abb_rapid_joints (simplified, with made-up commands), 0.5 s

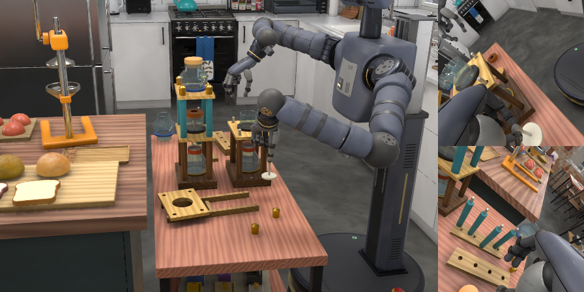R joints 104 48 -92 129 -114 86 -98, 471 -141 203, 0 0 -100, 100 0 0, 35, tips 15 22 124, 24 72 125, 6 72 125, -10 40 66, -21 39 60. L joints 49 55 -32 95 104 -100 -65, 471 288 130, 0 0 -100, 16 99 0, 2, tips 15 -34 124, 16 -57 125, 6 -44 69, -10 -40 61, -21 -40 56. Torso joints 589. Base. Camera 865 1621 699, -17 -92 -36, -98 18 0
T_ROB_R: MoveAbsJ [104.5,48.2,-91.6,129.2,-113.5,85.6,-97.8], v10, fine, tool0;
T_ROB_R: g_MoveTo 35.2;
T_ROB_R: Set_thumb [15.2,21.7,124.4];
T_ROB_R: Set_index [23.9,72.3,125.1];
T_ROB_R: Set_middle [6.1,71.5,125.1];
T_ROB_R: Set_ring [-9.7,40.0,65.8];
T_ROB_R: Set_little [-21.5,38.8,59.8];
T_ROB_L: MoveAbsJ [48.7,54.7,-31.6,95.0,103.8,-99.9,-64.6], v10, fine, tool0;
T_ROB_L: g_MoveTo 1.8;
T_ROB_L: Set_thumb [15.4,-33.8,123.8];
T_ROB_L: Set_index [16.2,-57.1,125.3];
T_ROB_L: Set_middle [6.4,-44.0,69.2];
T_ROB_L: Set_ring [-9.9,-40.1,61.2];
T_ROB_L: Set_little [-20.9,-39.8,55.6];
Set_torso [589.2];
Set_base [0.0,0.0,0.0];

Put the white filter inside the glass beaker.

T_ROB_R: g_MoveTo 35.3;
T_ROB_R: Set_thumb [14.4,22.4,124.5];
T_ROB_R: Set_index [23.7,72.6,125.6];
T_ROB_R: Set_middle [6.1,70.7,125.1];
T_ROB_R: Set_ring [-9.8,40.2,65.4];
T_ROB_R: Set_little [-21.3,39.3,59.3];
T_ROB_L: MoveAbsJ [71.3,52.7,-42.3,90.5,112.6,-104.6,-55.1], v300, fine, tool0;
T_ROB_L: g_MoveTo 0.0;
T_ROB_L: Set_thumb [17.0,-45.3,120.2];
T_ROB_L: Set_index [17.9,-46.1,121.3];
T_ROB_L: Set_middle [6.5,-44.1,64.1];
T_ROB_L: Set_ring [-9.8,-40.5,57.8];
T_ROB_L: Set_little [-20.8,-39.6,52.6];
